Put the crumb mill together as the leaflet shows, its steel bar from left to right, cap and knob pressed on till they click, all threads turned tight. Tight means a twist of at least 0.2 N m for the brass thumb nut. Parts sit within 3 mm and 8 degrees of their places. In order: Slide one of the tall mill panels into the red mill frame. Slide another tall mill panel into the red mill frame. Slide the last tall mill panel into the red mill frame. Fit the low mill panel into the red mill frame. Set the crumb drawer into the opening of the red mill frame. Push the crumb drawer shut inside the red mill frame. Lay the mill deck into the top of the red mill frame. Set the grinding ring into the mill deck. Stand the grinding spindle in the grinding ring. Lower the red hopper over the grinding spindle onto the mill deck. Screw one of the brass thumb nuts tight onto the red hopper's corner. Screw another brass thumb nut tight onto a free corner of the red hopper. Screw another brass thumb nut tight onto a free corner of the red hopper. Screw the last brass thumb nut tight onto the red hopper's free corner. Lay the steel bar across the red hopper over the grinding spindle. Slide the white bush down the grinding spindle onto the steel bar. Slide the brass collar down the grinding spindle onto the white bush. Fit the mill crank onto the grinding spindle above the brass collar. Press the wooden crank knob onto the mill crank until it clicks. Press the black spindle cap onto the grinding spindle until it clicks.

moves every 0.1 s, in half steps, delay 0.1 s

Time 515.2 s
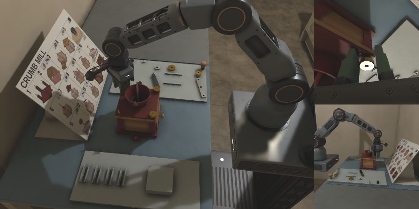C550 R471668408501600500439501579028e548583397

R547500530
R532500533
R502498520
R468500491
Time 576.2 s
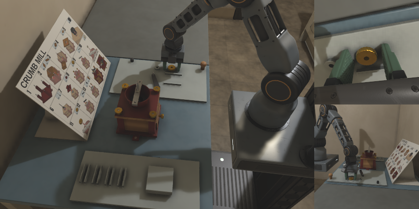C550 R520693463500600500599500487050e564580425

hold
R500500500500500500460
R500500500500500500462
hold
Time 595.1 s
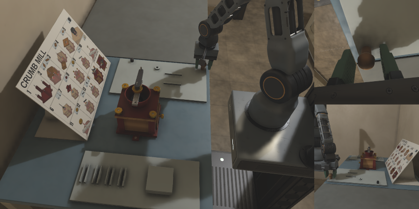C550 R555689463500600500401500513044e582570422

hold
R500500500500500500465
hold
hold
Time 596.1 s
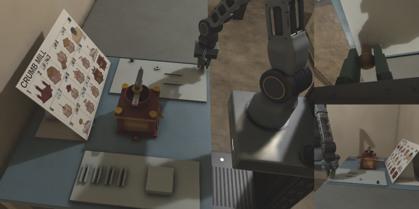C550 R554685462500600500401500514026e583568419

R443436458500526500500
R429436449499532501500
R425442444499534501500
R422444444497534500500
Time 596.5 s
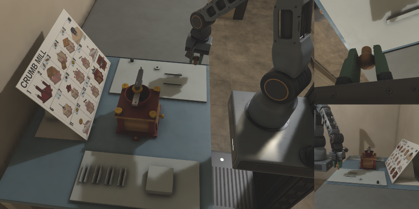C550 R540672452500600500407500536026e585564408

R421444442497536500500
R422442444499536501500
R422442444499536501500
R421444442499536501500
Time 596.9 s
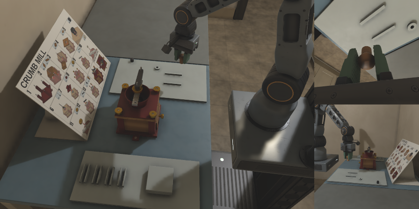C550 R523659440500600499419500559026e584563402

R419444444499534501500
R422444444497534500500
R422444444497536500500
R422444444499536501500
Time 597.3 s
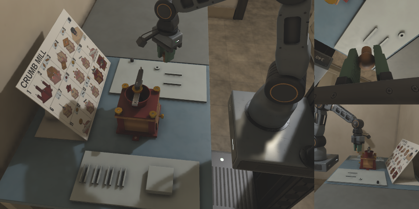C550 R506647427500600499438501578026e580564399

R423448445499534501500
R427458447499532501500
R436474453499528499500
R460502471499518499500
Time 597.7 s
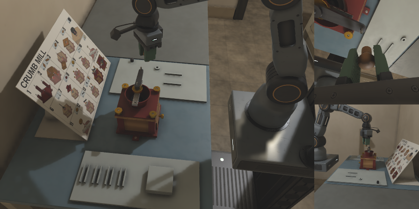C550 R491638416500600498458502591026e571567397

R482524489499508501500
R496520498
hold
hold
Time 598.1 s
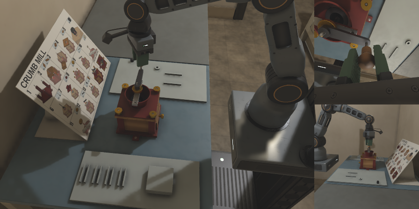C550 R489641414499600498461502592026e569568397

R501500501
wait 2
R501508501
R501518501
R501522501499502501500
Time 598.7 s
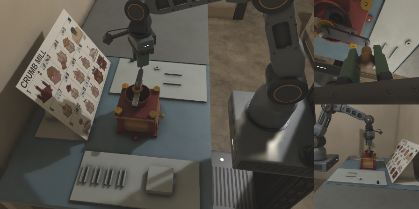C550 R489643414499600498461502592026e569568398

R500520500
R500518500496500501500
R500518500491500502500
R501516501489500502500
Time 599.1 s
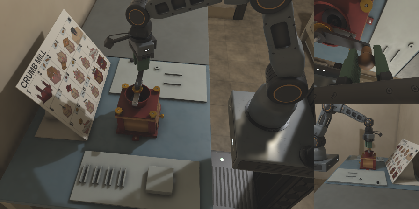C550 R489647414498600494462505592026e568569398

R501516501487500501500
R500516500492500500500
R499516499494500500500
R499516499
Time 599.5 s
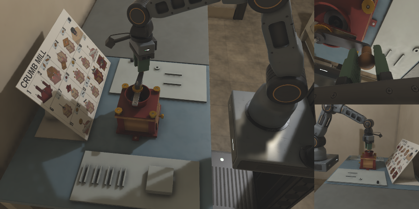C550 R489649415497599487462511592026e567569400

R499518499497500500500
hold
hold
R500508497501500499500
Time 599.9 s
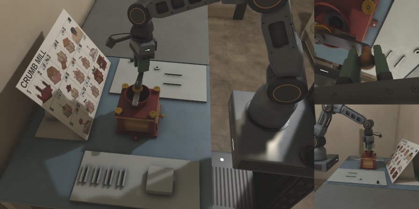C550 R489649415496599486462511592026e567569400

R500500497506500497500
R500492497511500498500
R499488496514500498500
R500486497511500498500
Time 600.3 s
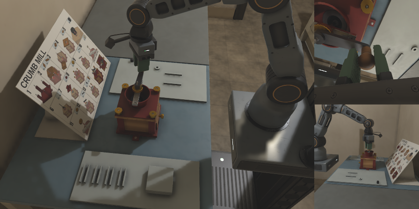C550 R489647414498600495462504592026e568569399

R499486499509500498500
R500490500
hold
R501498501
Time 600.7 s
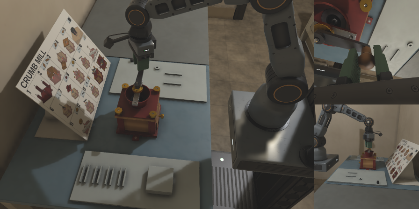C550 R489646414499600498462502592026e568568398

hold
hold
hold
R500504500497500503500
R501508501496502504516
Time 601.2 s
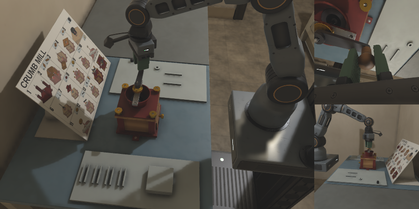C550 R489646414498600497462502592026e569568398

R501506501
hold
hold
hold
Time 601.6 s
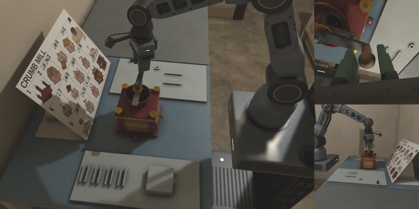C550 R489647414497600496463503593042e569568398

hold
R499502499
hold
R500500500
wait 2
R500480500
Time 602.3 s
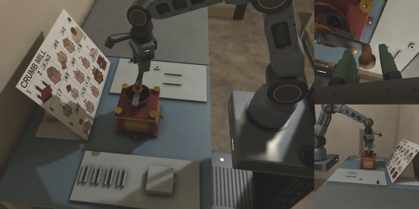C550 R489647414497600496463503593042e569568398

R499458501
R498444513
R494448529499500499488
R487482557500498497500
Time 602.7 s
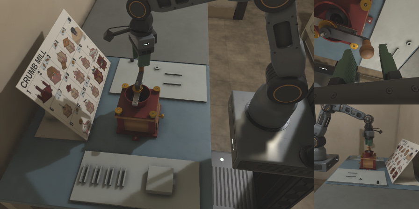C550 R489638416497600495463503593042e570568399

R482524581
R480552591501500499500
R480562591503500500500
R480564588504500499500
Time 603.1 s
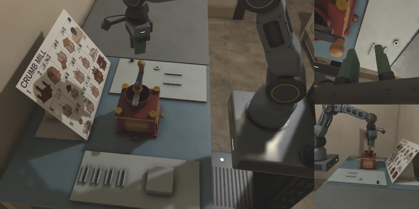C550 R485643433499600496462503592030e562574407

R480566588
R482566590503500500500
R483566588503500500500
R482566587
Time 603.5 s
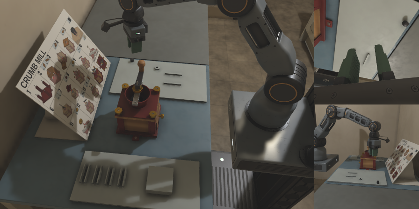C550 R481657452499600497462502593030e552585417

R479568587503500500500
R480570585504500499500
R484570577
R488562552
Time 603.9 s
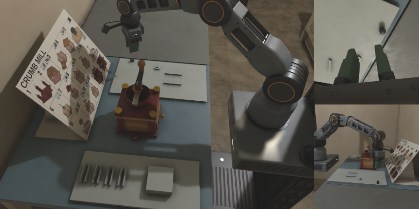C550 R477672470501600499462501592030e545601428

R493548528
R497526511
hold
hold
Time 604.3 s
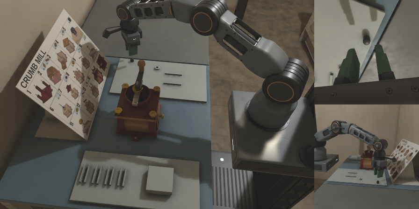C550 R476680476500600499462501593030e543607431

hold
hold
R499512499
R499528499
R499542499500498500500
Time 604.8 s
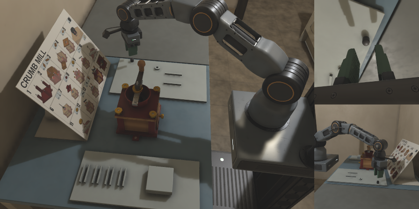C550 R475682476500600500462500593030e543608431

R499548499
R499544499
R500534500
R500516500
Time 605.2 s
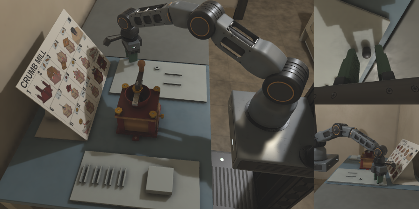C550 R475692476500600500461500592030e541613431

hold
hold
R500500500500500500470
hold
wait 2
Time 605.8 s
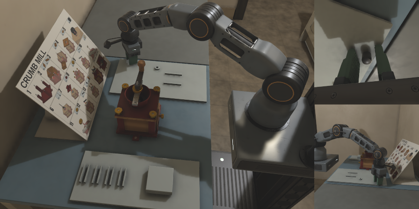C550 R475693476500600500461500592030e541613431

hold
hold
hold
hold
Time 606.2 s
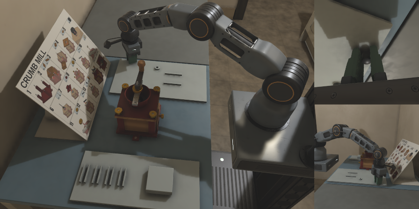C550 R475693476500600500461500592015e541613431

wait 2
R500480500
R500456500
R502428496500502500500
R502406493
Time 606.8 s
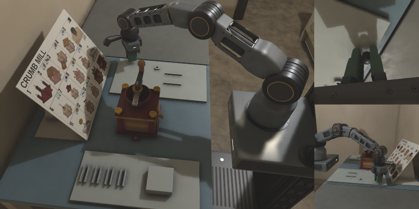C550 R475687476500600500461500592015e543608430

R502396485501504499500
R504396478501506499500
R504398466499508499500
R505404455499510499500
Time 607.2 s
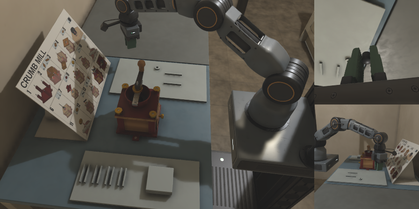C550 R476664472500600501465500594015e546597426

R507414442500512500500
R509426430500516500500
R511442414500520500500
R512460403499522499500
